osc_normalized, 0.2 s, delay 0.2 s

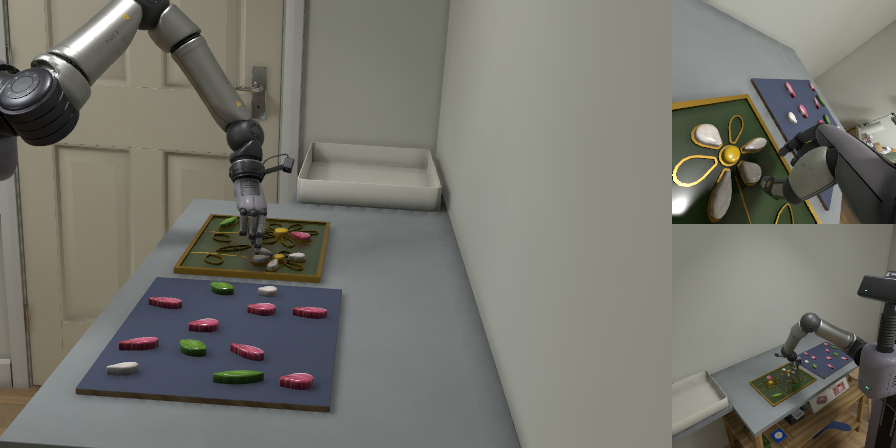R 296 -435 50, 0 0 -100, -80 -60 0, 20, tips 12 17 104, 12 63 105, 5 36 61, -8 33 54. Base. Camera -894 -1115 520, 87 38 -30, 42 -91 5

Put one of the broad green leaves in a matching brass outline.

[-0.290, -0.039, -0.015, -0.003, -0.004, -0.387, 0.38, 0.000, 0.000, 0.000, 0.000, 0.000, 0.000, 0.000, 0.000, 0.000, 0.000, 0.000, 0.000, 0.000, 0.000, 0.000]
